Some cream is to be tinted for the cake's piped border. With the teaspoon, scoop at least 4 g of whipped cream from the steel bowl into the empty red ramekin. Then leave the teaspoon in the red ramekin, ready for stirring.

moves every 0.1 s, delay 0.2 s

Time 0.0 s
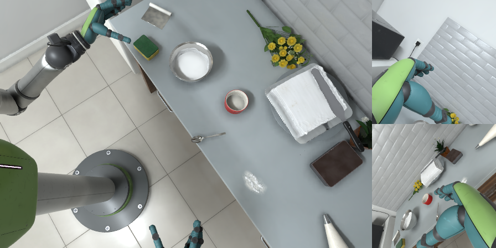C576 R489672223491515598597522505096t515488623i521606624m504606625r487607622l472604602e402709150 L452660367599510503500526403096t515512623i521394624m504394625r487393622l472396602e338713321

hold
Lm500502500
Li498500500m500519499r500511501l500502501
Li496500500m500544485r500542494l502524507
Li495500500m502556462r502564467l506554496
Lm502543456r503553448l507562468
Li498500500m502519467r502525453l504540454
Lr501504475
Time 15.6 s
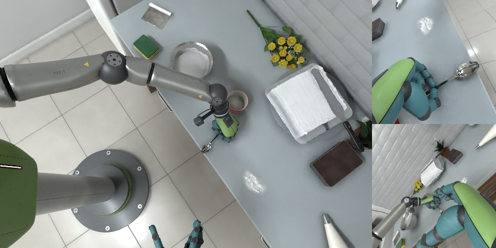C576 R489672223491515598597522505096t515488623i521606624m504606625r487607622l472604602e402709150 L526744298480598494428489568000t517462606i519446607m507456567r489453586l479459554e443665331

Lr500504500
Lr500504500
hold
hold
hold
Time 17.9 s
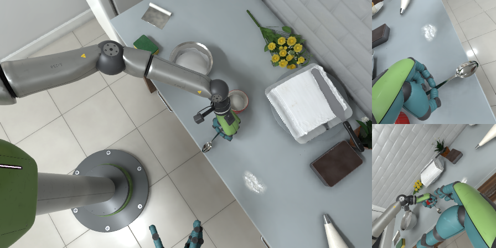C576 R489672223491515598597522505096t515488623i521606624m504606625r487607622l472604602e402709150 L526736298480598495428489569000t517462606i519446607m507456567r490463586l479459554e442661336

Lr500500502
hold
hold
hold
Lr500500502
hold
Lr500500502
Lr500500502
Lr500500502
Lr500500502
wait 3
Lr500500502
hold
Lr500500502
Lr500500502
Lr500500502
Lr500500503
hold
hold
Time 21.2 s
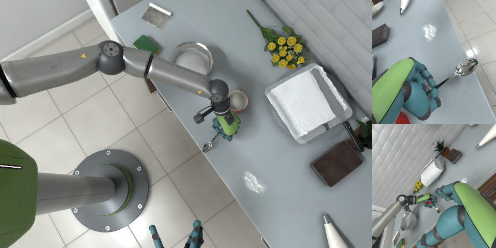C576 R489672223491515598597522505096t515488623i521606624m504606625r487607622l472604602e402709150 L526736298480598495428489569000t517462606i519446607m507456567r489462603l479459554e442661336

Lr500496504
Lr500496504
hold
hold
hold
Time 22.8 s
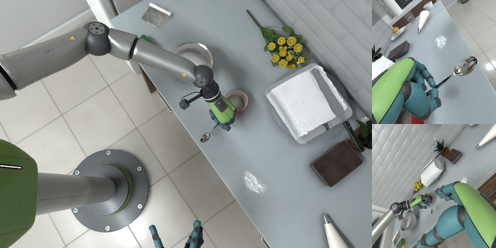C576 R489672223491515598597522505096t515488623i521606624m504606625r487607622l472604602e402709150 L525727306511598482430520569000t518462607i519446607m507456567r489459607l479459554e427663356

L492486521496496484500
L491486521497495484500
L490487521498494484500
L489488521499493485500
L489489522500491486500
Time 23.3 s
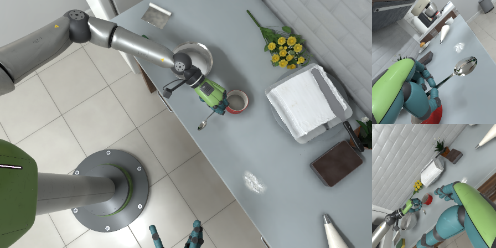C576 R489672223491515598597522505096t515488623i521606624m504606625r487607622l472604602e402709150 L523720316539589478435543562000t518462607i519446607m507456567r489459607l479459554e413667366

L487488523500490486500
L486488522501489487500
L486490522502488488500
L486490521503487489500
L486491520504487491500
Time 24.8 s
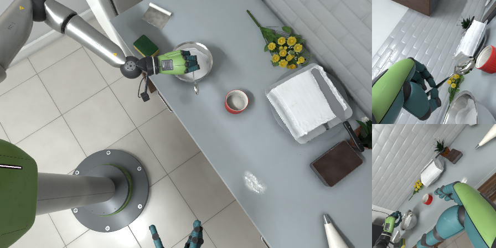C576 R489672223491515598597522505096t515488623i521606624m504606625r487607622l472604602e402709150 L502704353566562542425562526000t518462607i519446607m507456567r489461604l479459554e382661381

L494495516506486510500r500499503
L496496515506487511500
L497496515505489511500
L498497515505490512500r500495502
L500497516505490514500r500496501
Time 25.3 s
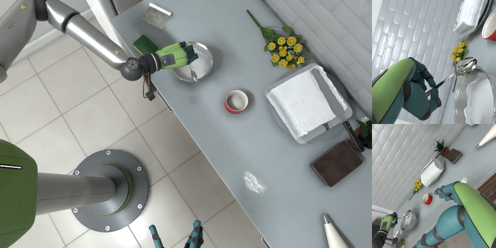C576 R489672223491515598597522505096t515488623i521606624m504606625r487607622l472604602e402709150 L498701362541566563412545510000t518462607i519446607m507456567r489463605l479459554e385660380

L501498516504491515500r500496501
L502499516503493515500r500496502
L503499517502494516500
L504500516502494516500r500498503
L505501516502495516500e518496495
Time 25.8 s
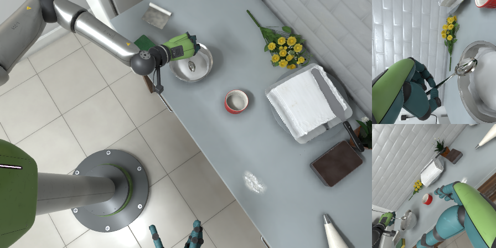C576 R489672223491515598597522505096t515488623i521606624m504606625r487607622l472604602e402709150 L497701373509568573401516497000t518462607i519446607m507456567r489459605l479459554e394659378

L505503516501497516500
L505503516500498515500
L505505514500498514500
L504504512500499511500
L503503507500500508500
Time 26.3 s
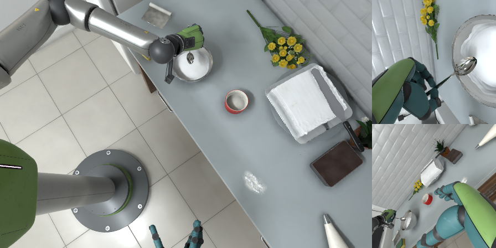C576 R489672223491515598597522505096t515488623i521606624m504606625r487607622l472604602e402709150 L498702382484565574401487490000t518462607i519445607m507456567r489459606l479459554e403658375

L501501503
hold
hold
L500503501502500500500
L500508501504500500500
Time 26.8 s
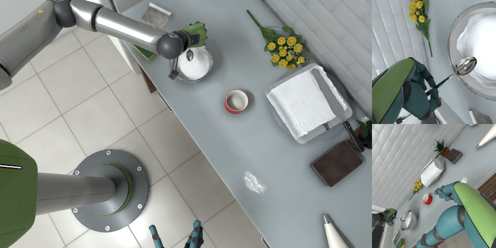C576 R489672223491515598597522505096t515488623i521606624m504606625r487607622l472604602e402709150 L499703383479564574403480490000t518462607i519445607m507456567r489459606l479459554e406658374

L499514501506500499500
L499517501507500499500
L499519501506501500500
L499520500504501499500
L499520499
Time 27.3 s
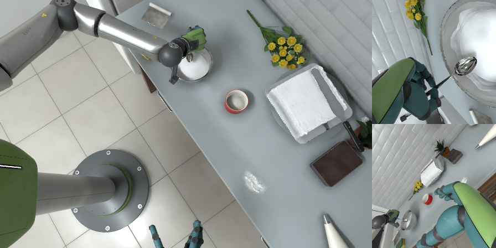C576 R489672223491515598597522505096t515488623i521606624m504606625r487607622l472604602e402709150 L499710384480556580402481489000t518462606i519445607m507456567r489459606l479459554e406662372

L500519499500500500500
L500517498497500500500
L500514498494500500500
L500512497491500500500
L500510496489500500500
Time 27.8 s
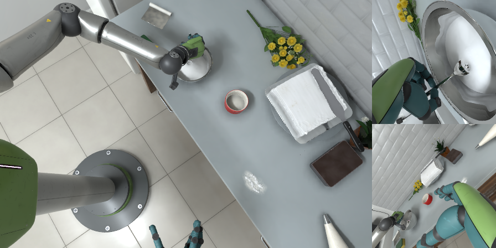C576 R489672223491515598597522505096t515488623i521606624m504606625r487607622l472604602e402709150 L498720384480558579402481489000t518462606i519445607m507456567r489459606l479459554e406665371

L500508496487500500500
L500506496485500501500e496494505
L500504497484500501500
L500501498484500500500
L499499498485500500500
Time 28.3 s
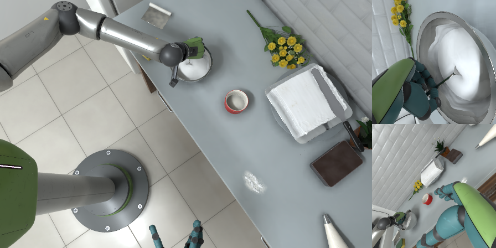C576 R489672223491515598597522505096t515488623i521606624m504606625r487607622l472604602e402709150 L498725381479576562403478494000t518462607i519445607m507456567r489459606l479459554e405664372

L500497499485500500500
L500495501485500500500
L500492502486500500500
L501488503486500501500
L502485503486500500500
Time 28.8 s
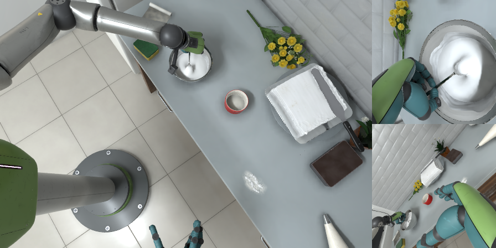C576 R489672223491515598597522505096t515488623i521606624m504606625r487607622l472604602e402709150 L498724380479590538403477501000t518462607i519445607m507456567r489459606l479459554e402662374

L503482501488500500500
L506481498492500499500
L513483492495500498500
L519487488498500498500
L524491484500500497500
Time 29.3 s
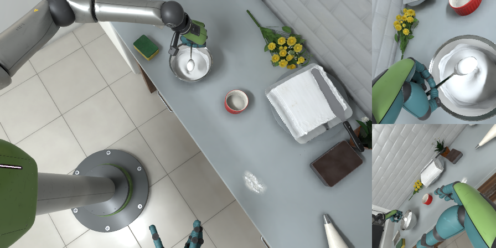C576 R489672223491515598597522505096t515488623i521606624m504606625r487607622l472604602e402709150 L502715378480596521402479505000t518462607i519445607m507456567r489459606l479459554e403659375

L528494481501500496500
L529496480502500496500
L529498479502500496500e522501485
L528500480502500496500
L528501481502500495500
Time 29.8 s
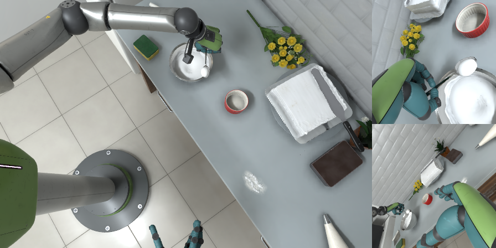C576 R489672223491515598597522505096t515488623i521606624m504606625r487607622l472604602e402709150 L517712368487597522401485505000t518462607i519445607m507456567r489459606l479459554e415660367

L529502480502500495500
L528503480502500496500
L529504479502500496500
L528505480502500496500
L525506482501501496500
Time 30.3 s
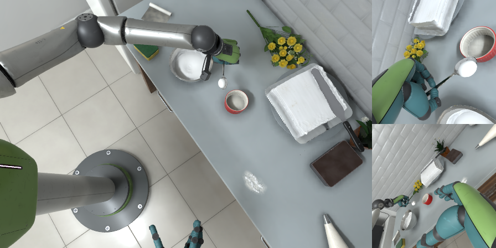C576 R489672223491515598597522505096t515488623i521606624m504606625r487607622l472604602e402709150 L533713357494597525400493504000t518462606i519445607m507456567r489459606l479459554e427662356

L522506485501501496500
L517505488501500497500
L512504491501500498500
L506502496
hold
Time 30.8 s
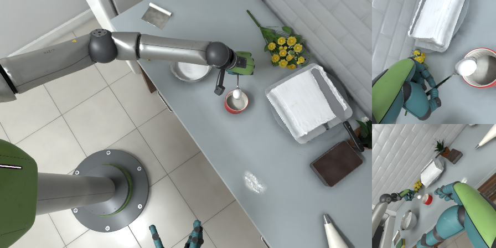C576 R489672223491515598597522505096t515488623i521606624m504606625r487607622l472604602e402709150 L543716350499596527400498505000t518462607i519445607m507456567r489459606l479459554e435663347

hold
hold
hold
hold
hold
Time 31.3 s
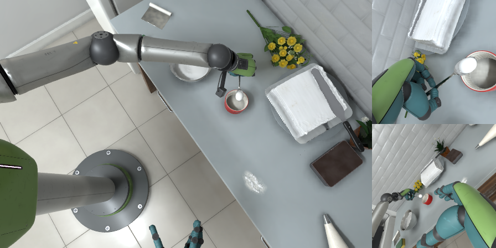C576 R489672223491515598597522505096t515488623i521606624m504606625r487607622l472604602e402709150 L544716349500596527400498505000t518462607i519445607m507456567r489459606l479459554e436663345

hold
hold
hold
hold
hold
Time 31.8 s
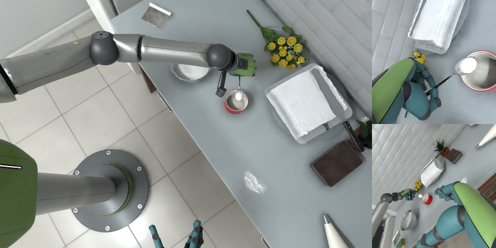C576 R489672223491515598597522505096t515488623i521606624m504606625r487607622l472604602e402709150 L544716349500596527400498505000t518462607i519445607m507456567r489459606l479459554e436663345

hold
hold
hold
hold
hold
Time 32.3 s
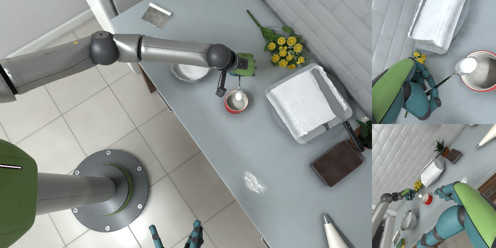C576 R489672223491515598597522505096t515488623i521606624m504606625r487607622l472604602e402709150 L544716349500596527400498505000t518462607i519445607m507456567r489459606l479459554e436663345

hold
hold
L500499499503500500500
L500498498506500500500
L500497497510500500500
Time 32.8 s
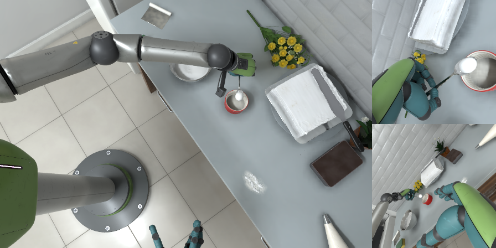C576 R489672223491515598597522505096t515488623i521606624m504606625r487607622l472604602e402709150 L544716349500596528400498505000t518462607i519445607m507456567r489459606l479459554e436663345

L500496496513500500500
L500495494515500500500
L500495492517500501500
L500495491517500501500e507496491
L500496491517500500500e507496490
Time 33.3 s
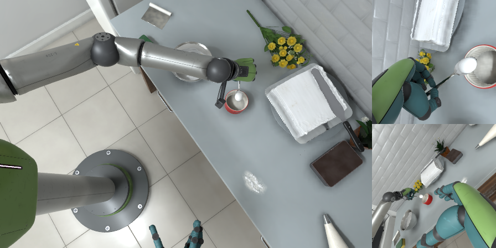C576 R489672223491515598597522505096t515488623i521606624m504606625r487607622l472604602e402709150 L544713348499585552400497504000t518462607i519445607m507456567r489459606l479459554e438662343

L500496492518500500500
L500497490519500501500
L500498490518500501500
L500499489517500501500
L499499489517500501500
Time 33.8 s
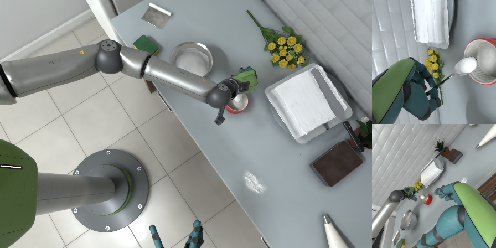C576 R489672223491515598597522505096t515488623i521606624m504606625r487607622l472604602e402709150 L544711343499563578400495503000t518462606i519445607m507456567r489459606l479459554e442662336

L500501489518500500500
L500504489517500500500
L500506489516500501500
L500507491513500501500
L500508494509500500500
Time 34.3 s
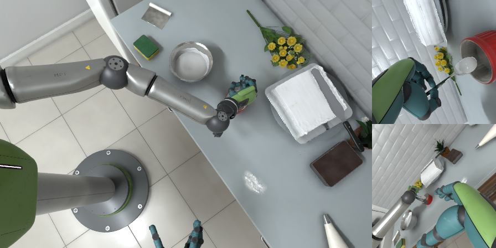C576 R489672223491515598597522505096t515488623i521606624m504606625r487607622l472604602e402709150 L544711338498535594400493501000t518462606i519445607m507456567r489459606l479459554e445665324

L500509497505500500500
L500509498503500500500
L500505500
L500502502499500500500
L500498506497500500500
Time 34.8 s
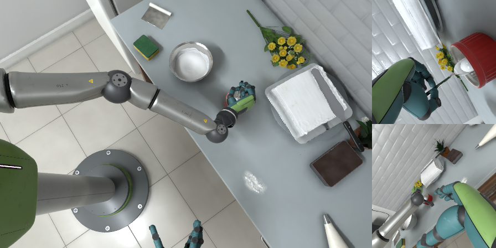C576 R489672223491515598597522505096t515488623i521606624m504606625r487607622l472604602e402709150 L544714336498526597400493500000t518462606i519445607m507456567r489459607l479459554e446668318

L500494508496500500500
L500490510493500500500
L499487511490500500500
L499485511487500499500
L498484511486500499500e494487527
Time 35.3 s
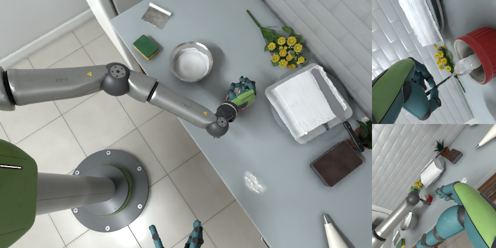C576 R489672223491515598597522505096t515488623i521606624m504606625r487607622l472604602e402709150 L544711341498536593400493501000t518462607i519445607m507456567r489459607l479459554e445665326

L496483512486499500500e493486528
L492484514487499501500
L486485516491499501500
L480485520494498501500r500503498
L476487523496498502500r500504497
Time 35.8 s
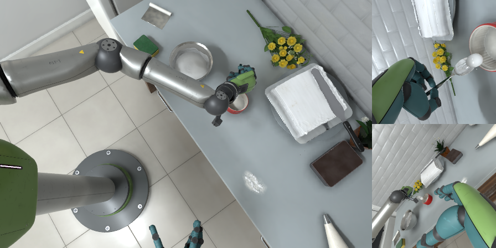C576 R489672223491515598597522505096t515488623i521606624m504606625r487607622l472604602e402709150 L540703347497556583400493501000t518462607i519445607m507456567r489459607l479459554e440660341

L475489525498498503500r500505496
L474491526498497503500
L473493526498497503500r500501500
L473496525498497503500r500497503
L472499526498497503500
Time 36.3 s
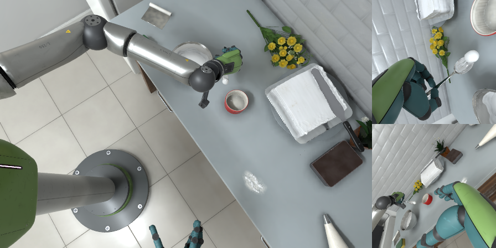C576 R489672223491515598597522505096t515488623i521606624m504606625r487607622l472604602e402709150 L526697361492560579401489498000t518462607i519446607m507456567r489464602l479459554e428657357

L472501526498497503500r500495504e477493523
L473502526498498502500r500495504
L474504525498498502500r500495504
L474507525498497503500t500498499r500495503
L476509523498498503500
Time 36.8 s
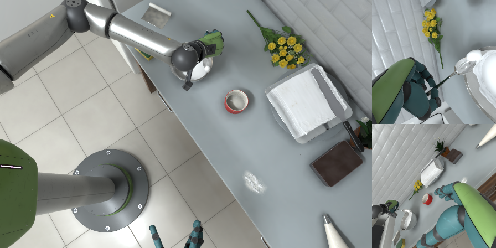C576 R489672223491515598597522505096t515488623i521606624m504606625r487607622l472604602e402709150 L510698375485563576401485494000t518462607i519445607m507456567r490460606l479459554e415655369

L479510520498498502500
L484508515499498502500
L490506510
L495503505
hold
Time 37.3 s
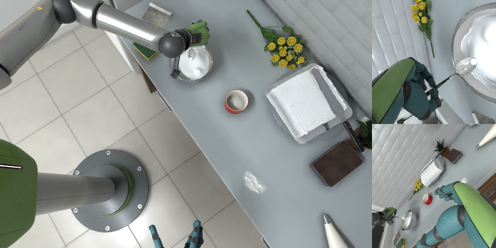C576 R489672223491515598597522505096t515488623i521606624m504606625r487607622l472604602e402709150 L500702385480564575402481491000t518463607i519445607m507456567r489458606l479459554e406654375

hold
hold
hold
hold
hold
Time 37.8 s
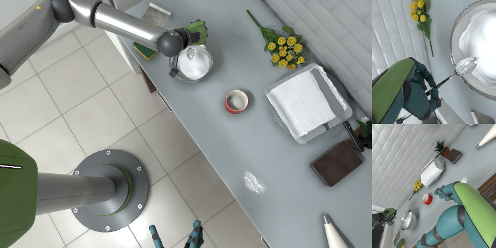C576 R489672223491515598597522505096t515488623i521606624m504606625r487607622l472604602e402709150 L500703385480564574402481491000t518463607i519445607m507456567r489458606l479459554e406654375

hold
hold
hold
hold
hold
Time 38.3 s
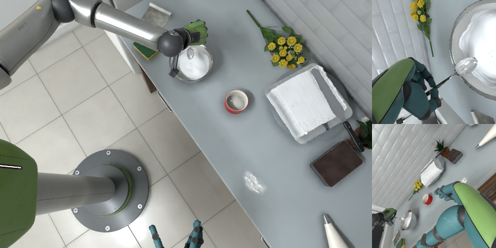C576 R489672223491515598597522505096t515488623i521606624m504606625r487607622l472604602e402709150 L500703385480564574402481491000t518463607i519445607m507456567r489458606l479459554e406654375

hold
hold
hold
hold
L500504500501500500500
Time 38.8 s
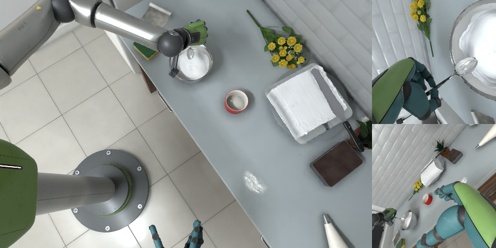C576 R489672223491515598597522505096t515488623i521606624m504606625r487607622l472604602e402709150 L500703385480564574402481491000t518463607i519445607m507456567r489458606l479459554e406654375

L500508499503500500500
L500513499505500499500
L500517498507501499500
L500520498507501499500
L500521498505500499500
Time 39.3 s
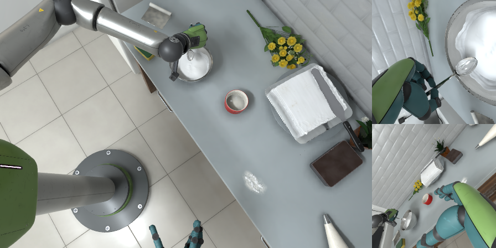C576 R489672223491515598597522505096t515488623i521606624m504606625r487607622l472604602e402709150 L500708385481558579402482490000t518463607i519445607m507456567r489458606l479459554e407657374

L500520499503500500500
L500518499500500500500
L499516499497500500500e501502499
L499515498495501500500
L500512497492500500500
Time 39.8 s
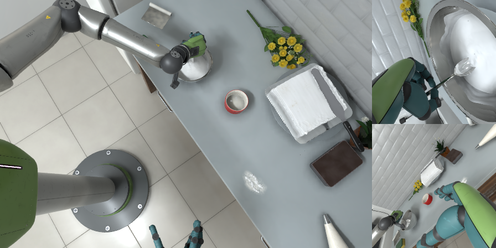C576 R489672223491515598597522505096t515488623i521606624m504606625r487607622l472604602e402709150 L500717384482556581402483489000t518463607i519445607m507456567r489458606l479459554e408661371

L500510496489500500500
L500508496487500500500
L500506496486500500500
L500504497485500500500
L500502497485500501500
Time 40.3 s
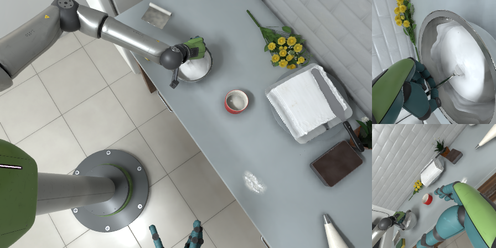C576 R489672223491515598597522505096t515488623i521606624m504606625r487607622l472604602e402709150 L500724382482572567402481494000t518463607i519445607m507456567r489458606l479459554e406661372

L500500498484500501500
L500498499484500500500
L500495501485500500500
L500494501486500500500
L501490502486500500500
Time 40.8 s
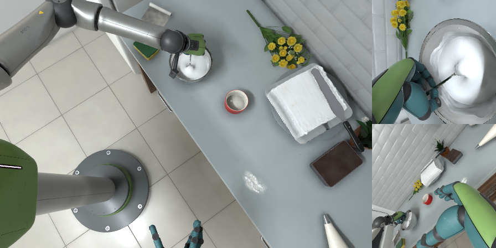C576 R489672223491515598597522505096t515488623i521606624m504606625r487607622l472604602e402709150 L500725380481587544402479500000t518463607i519445607m507456567r489458606l479459554e404659375

L501487503487500500500
L502484502488500500500
L504482499490500500500
L510482495494500499500
L516484490497500498500
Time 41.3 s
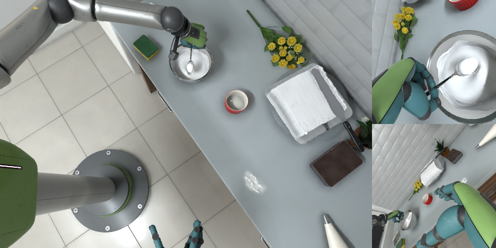C576 R489672223491515598597522505096t515488623i521606624m504606625r487607622l472604602e402709150 L501718380481595523402479505000t518463607i519445607m507456567r489458606l479459554e402656376

L521489485499500497500e516497493
L524493482501500496500
L527495480502500496500
L528498479501500496500
L528500480501500496500
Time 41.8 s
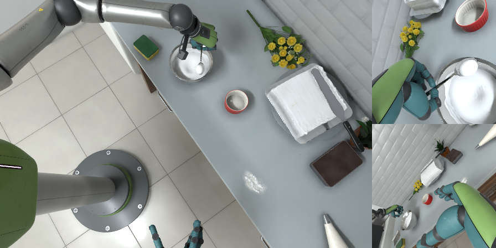C576 R489672223491515598597522505096t515488623i521606624m504606625r487607622l472604602e402709150 L513712371487597522401485505000t518463607i519445607m507456567r489458606l479459554e411656371

L527500480502500495500
L528501479502500495500
L528503479502500496500
L528505479502500496500
L528506479502500495500
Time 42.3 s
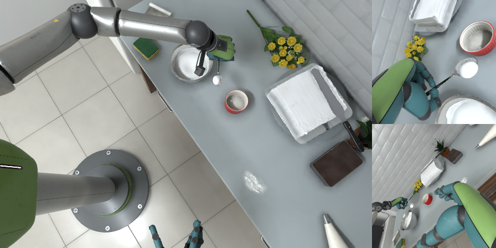C576 R489672223491515598597522505096t515488623i521606624m504606625r487607622l472604602e402709150 L528712360494597524400493505000t518463607i519445607m507456567r489458606l479459554e423658362

L524506482502500495500
L522506484502500496500
L516505488
L511504491501500498500
L505502496
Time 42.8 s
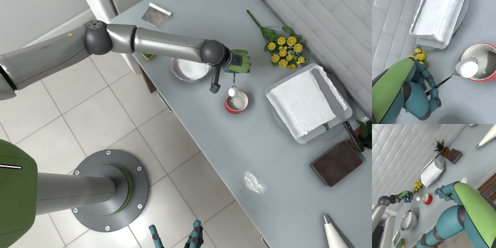C576 R489672223491515598597522505096t515488623i521606624m504606625r487607622l472604602e402709150 L541715351500596527400499505000t518463607i519445607m507456567r489458606l479459554e432660352

hold
hold
hold
hold
hold
